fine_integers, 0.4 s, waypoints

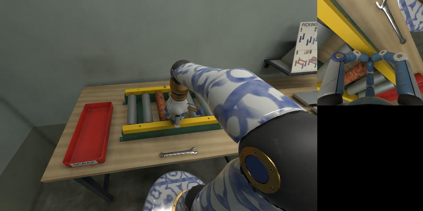R 370 13 99, 0 0 -100, -34 94 0, 8, tips 0 -12 132, 10 6 132, -10 6 132. Base. Camera 21 139 557, 71 -10 -70, -14 -99 0
36975,1324,9906,5335,-30928,-12,764,0,-1213,13150,1048,567,13205,-992,565,13194,0,0,0

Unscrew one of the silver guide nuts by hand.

36966,1323,9894,15617,-27225,-19,0,0,-100,12304,-574,-360,11845,515,-412,11895,4,-8,0
